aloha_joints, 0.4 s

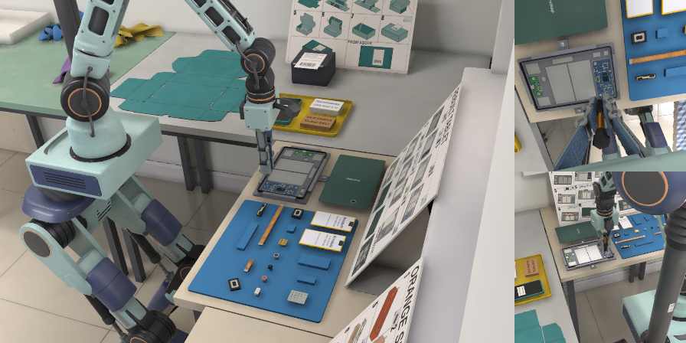R joints -32 22 -17 121 10 39 2, 415 121 848, 0 0 -100, 11 -99 0, 12. Torso joints 282. Base. Camera 889 -959 1642, -35 75 -57, 93 37 -8
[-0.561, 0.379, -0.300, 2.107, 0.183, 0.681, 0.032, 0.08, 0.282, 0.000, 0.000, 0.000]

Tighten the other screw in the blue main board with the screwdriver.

[-0.400, 0.368, -0.102, 2.106, 0.060, 0.677, -0.743, 0.04, 0.282, 0.000, 0.000, 0.000]
